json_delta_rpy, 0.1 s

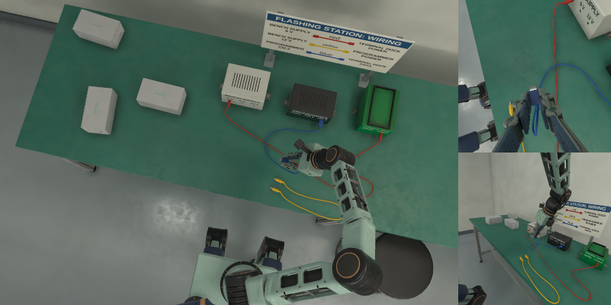R 476 -73 905, 5 44 -90, 99 -13 0, 16. Base. Camera 175 75 2317, 20 4 -98, 21 -98 0

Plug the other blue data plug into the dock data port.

{"arm": {"grip": 0.00}, "base": {"forward": -1.3, "left": -3.9, "turn_left": 0.0}}
